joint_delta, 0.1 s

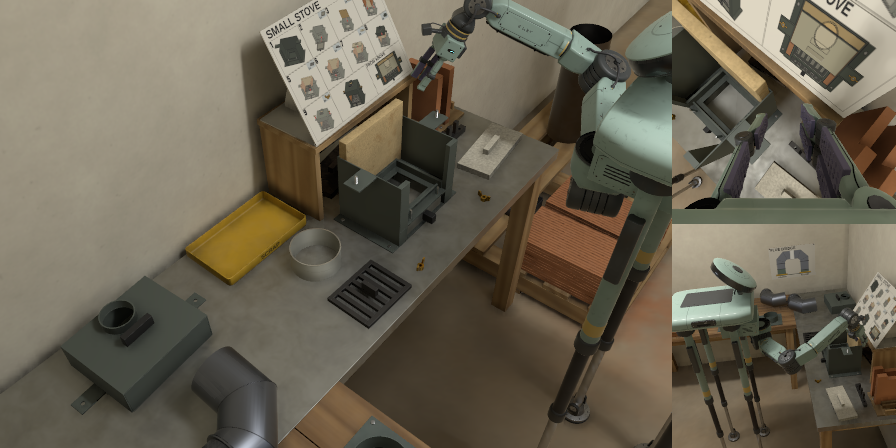R joints 71 98 -66 93 -72 84 -15, 775 -128 292, 38 34 -86, 68 -74 1, 42. Torso joints 614. Base. Camera -62 1156 1266, 48 -52 -71, -76 -65 -4

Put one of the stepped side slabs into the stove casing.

R534500481488457465567500 B500500500
